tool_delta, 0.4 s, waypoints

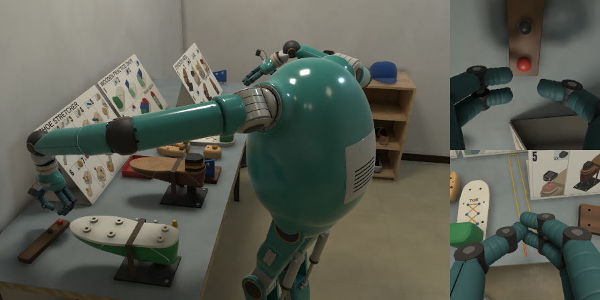R 93 613 1737, -75 64 16, 21 0 98, 0, tips 0 -5 144, 12 3 146, -12 4 146. L -510 773 1034, 0 100 1, -94 0 34, 23, tips 0 20 129, 12 -19 130, -12 -19 130. Base. Camera 834, 0 48 88, 100 0 0

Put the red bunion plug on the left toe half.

R500500500t500501500i500498499m500499500 L504499547500501500500t500500500i500500500m500499500 B500500500
